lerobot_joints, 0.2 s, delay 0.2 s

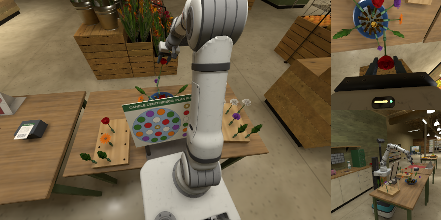R joints 8 24 94 26 48 -22, 666 -15 387, 32 28 -90, -2 96 29, 43. Torso joints 608. Base. Head -14 54. Camera -5 133 830, 57 -14 -81, -24 -97 0
{"j1.pos": 8.3, "j2.pos": 23.8, "j3.pos": 94.1, "j4.pos": 25.9, "j5.pos": 48.3, "j6.pos": -21.9, "grip.pos": 39, "t1.pos": 607.7, "forward.pos": 0.0, "left.pos": 0.0, "turn_left.pos": 0.0, "pan.pos": -13.7, "tilt.pos": 53.8}

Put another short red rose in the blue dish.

{"j1.pos": 17.5, "j2.pos": 32.1, "j3.pos": 94.4, "j4.pos": 37.6, "j5.pos": 47.6, "j6.pos": -47.6, "grip.pos": 37, "t1.pos": 607.7, "forward.pos": 0.0, "left.pos": 0.0, "turn_left.pos": 0.0, "pan.pos": -13.7, "tilt.pos": 53.8}
